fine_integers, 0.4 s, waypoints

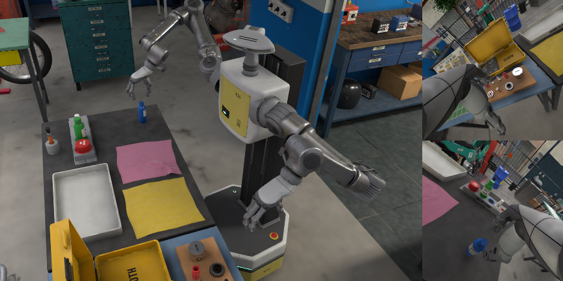R 386 -418 157, 1 0 -100, 98 -18 1, 51, tips 13 17 134, 25 85 136, 7 85 135, -11 84 132. L 381 556 246, 0 0 -100, -100 0 0, 104, tips 9 10 133, 25 -112 135, 6 -113 135, -11 -113 131. Base. Camera 930 1114 1108, -42 -67 -61, -86 51 3
38633,-41818,15651,24076,20105,66,5144,1309,1701,13381,2459,8451,13579,694,8480,13538,-1116,8437,13173,38140,55586,24560,22195,-22197,-14,10370,877,991,13309,2490,-11246,13485,649,-11257,13531,-1139,-11328,13127,0,0,0

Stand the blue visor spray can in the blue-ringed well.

38633,-41818,13651,24092,20122,60,5160,1320,1681,13382,2456,8460,13578,691,8485,13534,-1113,8454,13175,38166,55516,24585,22203,-22206,-2,10370,877,991,13309,2490,-11246,13485,649,-11257,13531,-1139,-11328,13128,-54,-18,2
